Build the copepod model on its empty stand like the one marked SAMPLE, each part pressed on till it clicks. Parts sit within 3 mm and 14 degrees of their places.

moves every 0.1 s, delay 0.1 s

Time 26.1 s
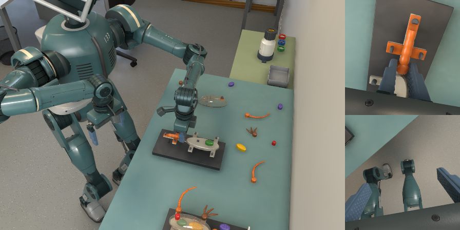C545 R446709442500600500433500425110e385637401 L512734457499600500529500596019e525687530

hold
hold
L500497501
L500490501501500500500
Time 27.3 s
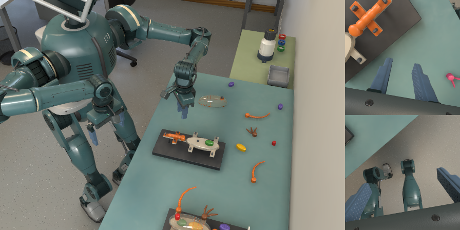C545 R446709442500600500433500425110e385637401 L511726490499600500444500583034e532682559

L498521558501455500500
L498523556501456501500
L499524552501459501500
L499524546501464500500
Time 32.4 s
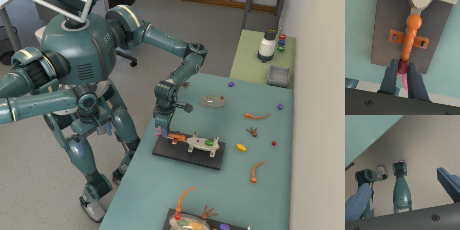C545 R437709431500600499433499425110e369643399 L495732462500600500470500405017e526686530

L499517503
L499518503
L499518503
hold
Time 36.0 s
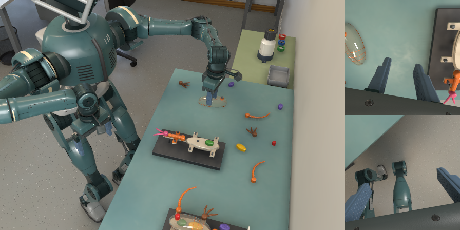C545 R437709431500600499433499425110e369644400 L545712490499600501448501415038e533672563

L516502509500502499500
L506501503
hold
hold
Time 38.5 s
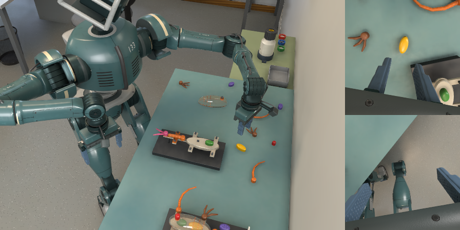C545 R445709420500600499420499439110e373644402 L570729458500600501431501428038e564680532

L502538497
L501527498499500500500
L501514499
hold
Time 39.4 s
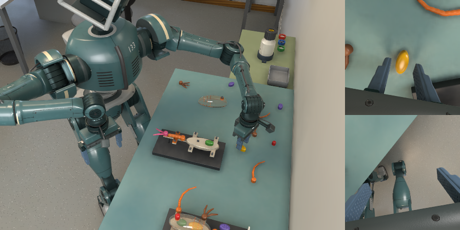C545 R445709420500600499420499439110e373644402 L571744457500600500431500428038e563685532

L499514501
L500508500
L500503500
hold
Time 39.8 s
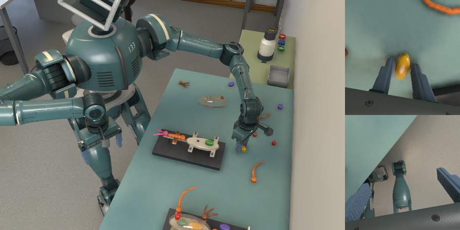C545 R445709420500600499420499439110e373644402 L571748457500600500430500429030e563686532

L500500500500500500480
hold
hold
hold
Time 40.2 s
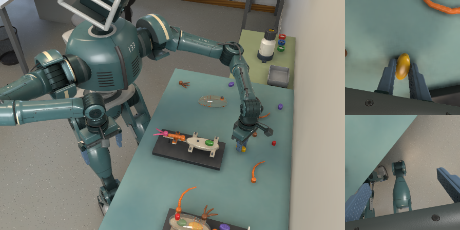C545 R445709420500600499420499439110e373644402 L571748457500600500430500429020e563686532

hold
hold
L499493500
L497484500
L492475499500498500500
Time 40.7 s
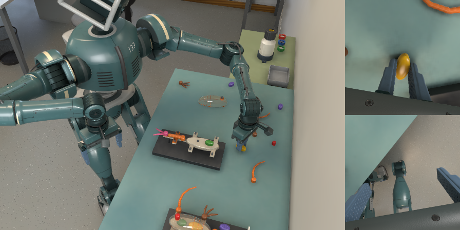C545 R445709420500600499420499439110e373644402 L570745457500600500430500429020e563685532

L485469498500495500500
L476464497501493500500
L469462496501491500500
L463464495500489500500
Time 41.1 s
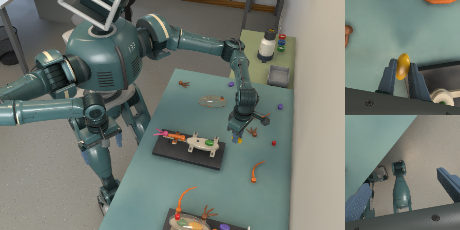C545 R445709420500600499420499439110e373644402 L561731456500600500437500422020e564680531

L459468495500487500500
L451480494501485500500
L446493493501483500500e497498481
L449503494500484501500
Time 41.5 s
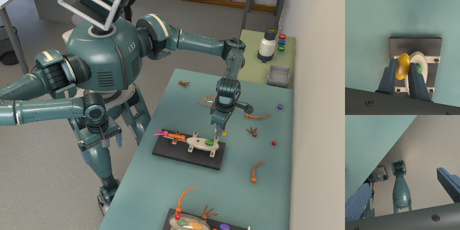C545 R445709420500600499420499439110e373644402 L541722454501600500455501411020e563678525

L455508495500485501500
L469513496500490501500
L481514497500494500500
L491509499
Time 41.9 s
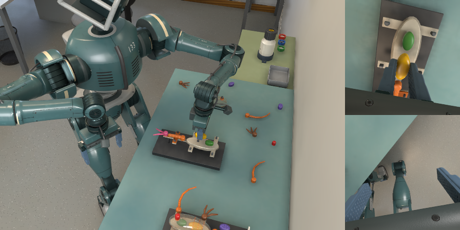C545 R445709420500600500420499439110e373644402 L527726452500600500470500405020e561681519

L498503500500499500500
L500500500
hold
L500500500
L500503500
L501506500499500500500
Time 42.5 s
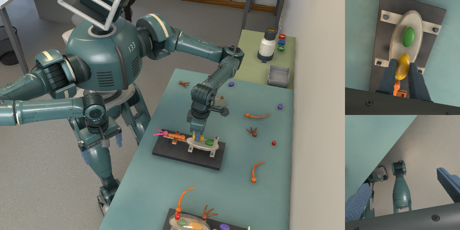C545 R445709420500600499420499439110e373644402 L526727452500600500471500404020e561682518

L501507501
L502506501
L501505500
L500505500
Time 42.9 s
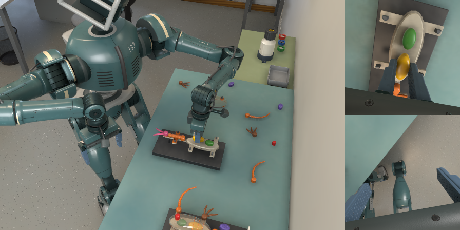C545 R445709420500600499420499439110e373644402 L526730452500600500471500404020e561683519

L500508500
L500512501
L499513502
L499517503
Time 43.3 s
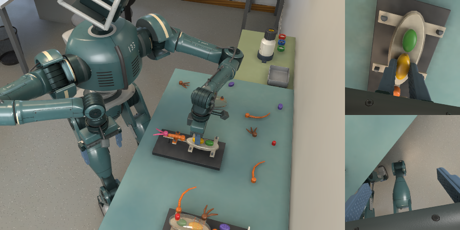C545 R445709420500600499420499439110e373644402 L526731452500600499471499404020e561684520

L499517503
hold
hold
L499511502503500502500
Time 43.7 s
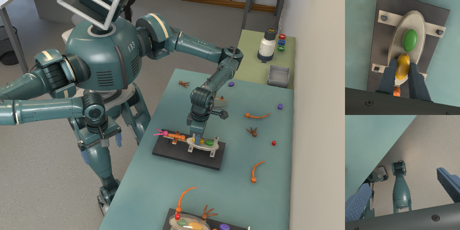C545 R445709420500600499420499439110e373644402 L526732452501600498471498404020e561684520

L499505501
L500501501
L500498501
L500497501501500501500
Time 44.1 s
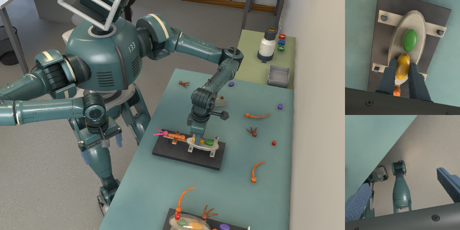C545 R445709420500600500420499439110e373644402 L526732452500600500471500404020e561684519

hold
hold
L500500500500500500500
hold
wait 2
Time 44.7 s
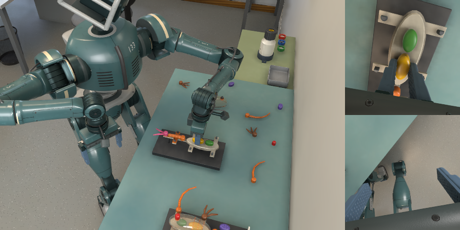C545 R445709420500600499420499439110e373644402 L526732452499600500471500404020e561684519

L500500501500500500510
hold
L500500500
hold
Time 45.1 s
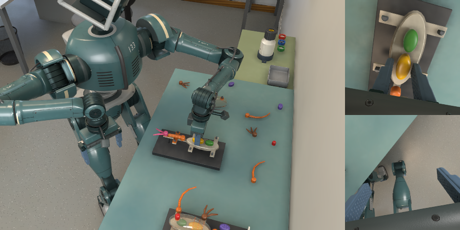C545 R445709420500600499420499439110e373644402 L526732452499600500471500404030e561684520

L500497500
L499489501501500500500
L501483507
L506480520500499500500
L511481535500497500540
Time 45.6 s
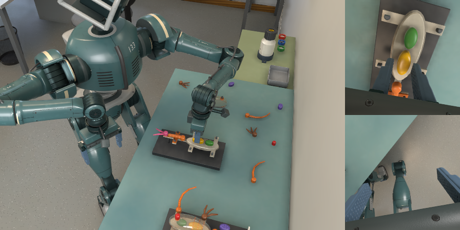C545 R445709420500600500420499439110e373644402 L527727455499600501471501404030e562682522

L515487549500496500500
L518494558501496500500
L519502560501496501500
L519508561500496500500
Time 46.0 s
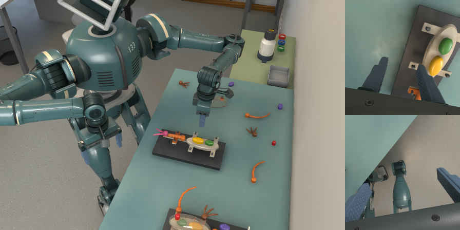C545 R445709420500600500420499439110e373644402 L534722476499600501476501403057e564679547

L518512561500495500500
L518514560501495500500
L518516558501495500500
L517518554500496500500
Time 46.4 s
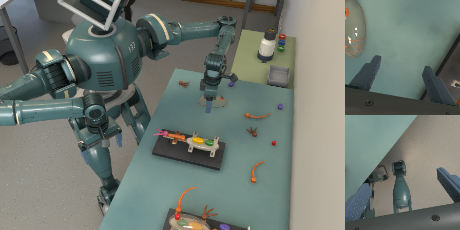C545 R445709420500600500420500439110e373644402 L543728504499600501484500401070e556673578

L516518550500496500500
L514516542
L510513532501498500500e477488525
L506508520500498500500
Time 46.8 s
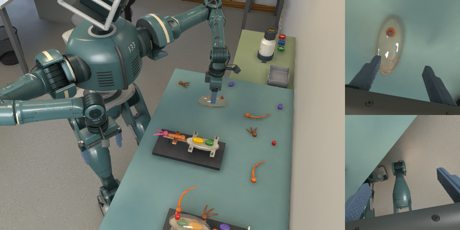C545 R445709420500600500420499439110e373644402 L548734521499600501487500401070e543664595

L504504509
hold
hold
hold
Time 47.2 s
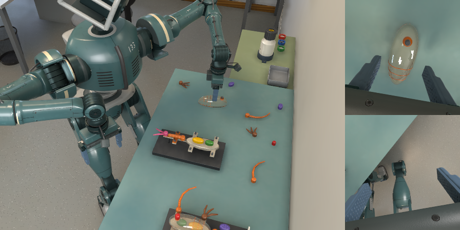C545 R445709420500600500420499439110e373644402 L550736524499600500489500401070e541664597

hold
L499511500500500499500
L499522500
L499525500500500499500
L500521500500500499492
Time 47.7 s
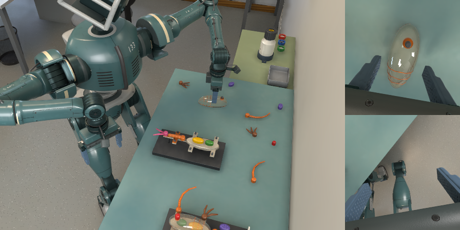C545 R445709420500600499420499439110e373644402 L549742524500600500489500401070e542664595

L500515500
L500511500
hold
hold
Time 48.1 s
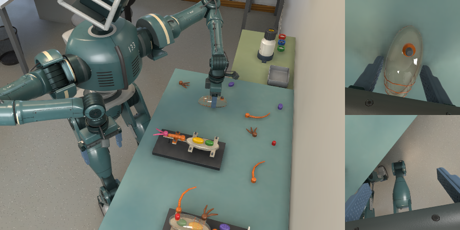C545 R445709420500600499420499439110e373644402 L549748524501600500489500401062e544665594

hold
L500500500500500500480
hold
hold
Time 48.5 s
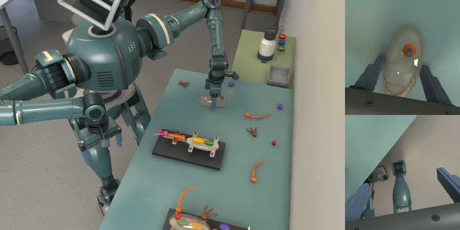C545 R445709420500600499420499439110e373644402 L549748524501600500489500401054e544665594

hold
hold
hold
L500492499
L499483495
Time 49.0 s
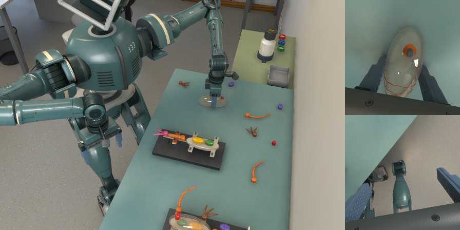C545 R445709420500600499420499439110e373644402 L549748524500600500489500401053e544665594

L496476482500501500500
L492474469500503500500
L489473456500504500500
L487473447500504501500
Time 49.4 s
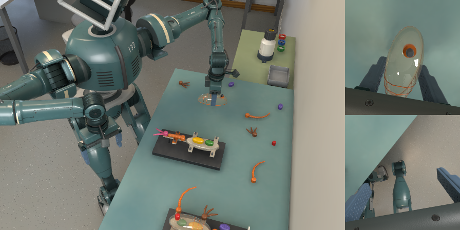C545 R445709420500600499420499439110e373644402 L546736512501600500485500401053e550669587

L487475443500504501500
L486477441500504500500
L486480440500504500500e523514428
L485482438500505500500e517507428
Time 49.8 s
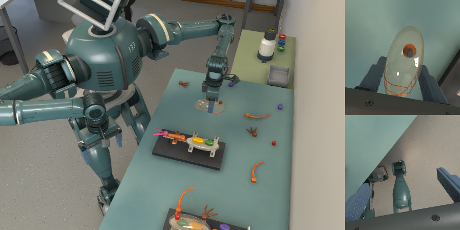C545 R445709420500600499420499439110e373644402 L541727491500600500481500402053e563678559

L485485437500505500500
L485488437499505500500
L486497442499504500500
L488505450499504500500
